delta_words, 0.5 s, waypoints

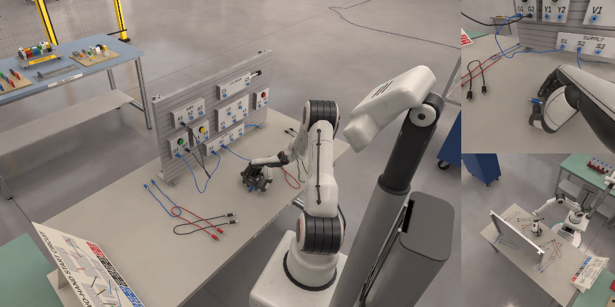R 107 1085 1092, -32 83 -45, -82 -1 58, 11, tips 24 44 154, 25 90 157, 9 62 105, -14 57 94, -31 56 84. Base. Camera 1093, 0 63 78, 100 -1 0

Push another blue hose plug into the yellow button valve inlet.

R down 8 tipaway 0 open 1t500499501i500500500m500500500r500500500l500500500 B500500500
